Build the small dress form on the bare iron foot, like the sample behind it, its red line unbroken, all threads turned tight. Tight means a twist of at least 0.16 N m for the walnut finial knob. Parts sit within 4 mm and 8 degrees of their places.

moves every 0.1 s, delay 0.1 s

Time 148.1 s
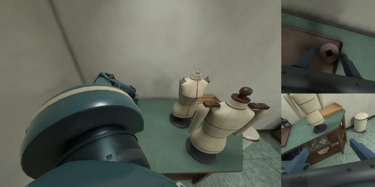C536 R603601196515542589598509480110e527609140 L480660422499594533600499506070e456560351 E561537

hold
L500500500500500500460
L500500500500500500460
L500500500500500500460
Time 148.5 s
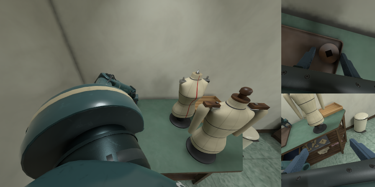C536 R603601196515542589598509480110e527609140 L481660422499594533600499506061e456560351 E561537

L499500500500500500460
L500500500500500500460
L500500499500499500460
hold
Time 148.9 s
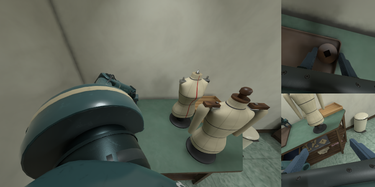C536 R603601196515542589598509480110e527609140 L480660422499594533600500504055e456560351 E561537

hold
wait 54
L501490499
L503480498
L510472495500499499460
